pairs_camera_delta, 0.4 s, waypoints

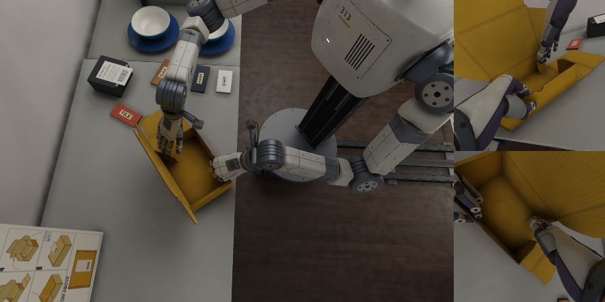R -141 -69 942, 31 -3 95, -61 76 22, 29, tips 55 104 74, 26 143 97, 4 153 102, -17 145 97, -39 120 89. L -31 42 932, -27 8 96, 92 -28 28, 0, tips 20 -43 123, 21 -55 125, 4 -51 124, -13 -48 121, -27 -49 109. Base. Camera 1728, 1 -33 -95

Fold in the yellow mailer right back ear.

R: position x=+0 y=+21 z=-5 rotation rx=+0.0 ry=+1.3 rz=+3.6 grip=+1 thumb thumb_x=+0 thumb_y=+0 thumb_z=+0 index index_x=+1 index_y=+0 index_z=+0 middle middle_x=+0 middle_y=+0 middle_z=+1 ring ring_x=+0 ring_y=+0 ring_z=+1 little little_x=-1 little_y=+2 little_z=-2 | L: position x=+1 y=+3 z=+8 rotation rx=+0.0 ry=+0.8 rz=-0.4 thumb thumb_x=-4 thumb_y=-27 thumb_z=-15 index index_x=-1 index_y=+21 index_z=-10 middle middle_x=+1 middle_y=+8 middle_z=-4 ring ring_x=+1 ring_y=+1 ring_z=+0 little little_x=+1 little_y=+0 little_z=+0 | base forward=+0 left=+0 turn_left=+0.0
